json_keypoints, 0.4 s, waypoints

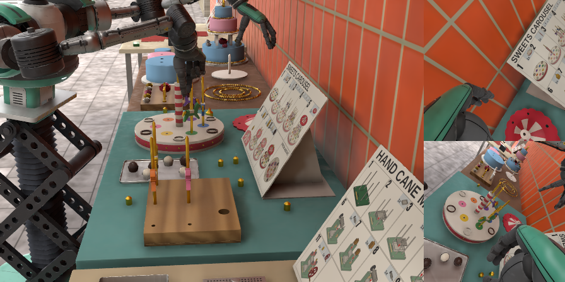R 524 -133 215, 1 1 -100, -9 100 1, 21, tips 12 21 124, 21 57 125, 6 57 125, -10 40 66, -22 39 60. L 656 297 261, 0 0 -100, -98 20 0, 96, tips 15 12 123, 21 -106 124, 4 -106 125, -13 -107 122, -28 -104 102. Base. Camera 858 -1389 573, -19 91 -37, 98 20 -1
{"right": {"points": [523.0, -133.6, 335.0, 525.8, -153.1, 214.9, 522.2, -112.2, 215.2], "thumb": [12.3, 20.7, 123.7], "index": [20.6, 56.5, 125.0], "middle": [6.3, 56.9, 125.0], "ring": [-9.9, 40.1, 66.0], "little": [-21.6, 38.9, 59.7]}, "left": {"points": [656.4, 297.4, 380.7, 599.1, 309.0, 260.9, 712.7, 285.8, 260.4], "thumb": [15.1, 12.0, 123.1], "index": [21.1, -105.7, 124.2], "middle": [4.0, -106.2, 125.3], "ring": [-12.5, -106.9, 121.5], "little": [-28.1, -104.4, 102.2]}, "base": [0.0, 0.0, 0.000]}

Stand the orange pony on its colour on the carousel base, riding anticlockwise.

{"right": {"points": [532.8, -288.3, 329.0, 534.0, -308.4, 208.9, 532.6, -267.2, 209.0], "thumb": [12.5, 21.0, 123.5], "middle": [6.3, 57.5, 125.0], "ring": [-10.3, 40.2, 66.5], "little": [-21.3, 39.0, 59.0]}, "left": {"points": [656.6, 297.3, 380.2, 599.1, 309.1, 260.5, 712.8, 285.9, 259.9]}}
